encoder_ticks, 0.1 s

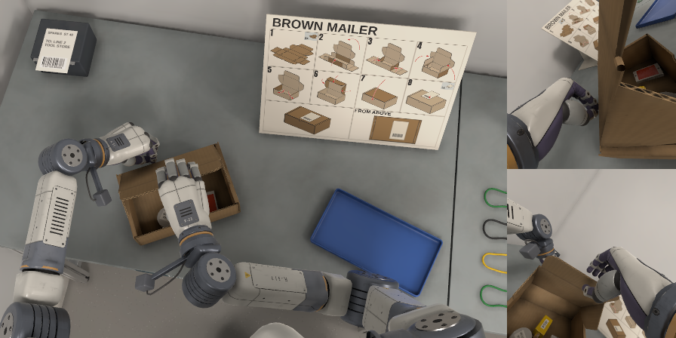R joints 19 3 -62 116 -49 -79 55, 491 66 245, 67 3 -75, 75 2 67, 26, tips 15 26 124, 21 68 125, 4 68 125, -12 68 122, -28 70 109. L joints 42 24 -41 62 85 -61 -65, 625 109 71, 6 -20 -98, -29 93 -21, 0, tips 15 -42 124, 24 -50 125, 7 -52 125, -10 -42 60, -21 -41 55. Torso joints 841. Camera 129 4 1245, 32 -9 -94, -29 -96 -1
2261,2079,1342,3369,1494,1151,2675,26,15,26,124,21,68,125,4,68,125,-12,68,122,-28,70,109,2528,2316,1585,2757,3016,1350,1306,0,15,-42,124,24,-50,125,7,-52,125,-10,-42,60,-21,-41,55,841

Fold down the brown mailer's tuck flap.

2260,2083,1345,3361,1495,1161,2684,27,15,26,124,21,68,125,4,68,125,-12,68,122,-28,70,109,2522,2318,1585,2765,3015,1352,1309,0,15,-46,123,23,-47,124,6,-50,124,-10,-42,60,-21,-41,55,841
